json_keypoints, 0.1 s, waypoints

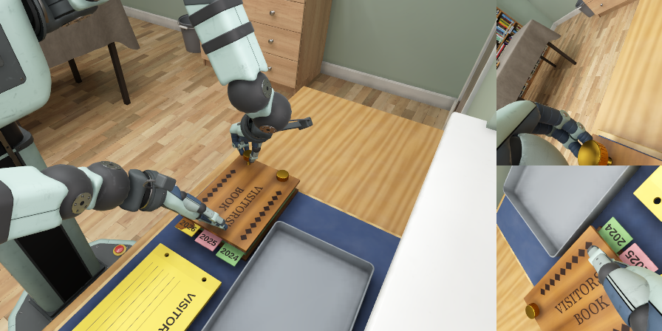R 435 179 145, 19 98 -3, 33 -9 -94, 25, tips 47 87 62, 22 121 81, 4 129 86, -15 121 82. L 398 337 84, -1 -1 -100, 89 -46 0, 20, tips 13 -24 104, 20 -58 105, 5 -56 105, -8 -36 47. Base. Camera 717 -154 595, -40 61 -68, 84 55 1
{"right": {"points": [413.0, 60.7, 149.0, 427.9, 180.6, 166.7, 442.8, 176.4, 124.0], "thumb": [46.5, 87.0, 62.1], "index": [22.1, 121.4, 80.7], "middle": [3.7, 128.8, 86.1], "ring": [-14.6, 121.4, 82.0]}, "left": {"points": [399.3, 337.3, 204.4, 416.2, 327.4, 84.3, 380.6, 345.8, 84.5], "thumb": [12.7, -24.4, 103.8], "index": [19.5, -58.3, 104.8], "middle": [5.4, -55.9, 104.5], "ring": [-8.4, -36.3, 46.8]}, "base": [0.0, 0.0, 0.000]}

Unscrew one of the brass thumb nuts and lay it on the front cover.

{"right": {"points": [412.8, 60.2, 146.8, 427.3, 180.4, 163.7, 442.4, 175.6, 119.4], "thumb": [46.4, 87.5, 62.6], "index": [22.2, 122.5, 79.9], "middle": [-0.3, 134.3, 76.6], "ring": [-14.6, 121.1, 82.1]}, "left": {"points": [400.5, 329.9, 206.6, 407.8, 320.1, 86.5, 390.8, 338.8, 86.6], "thumb": [13.4, -37.3, 99.8], "index": [19.1, -51.6, 103.0], "middle": [4.9, -49.5, 102.1], "ring": [-8.4, -35.9, 47.1]}, "base": [0.0, 0.1, 0.000]}
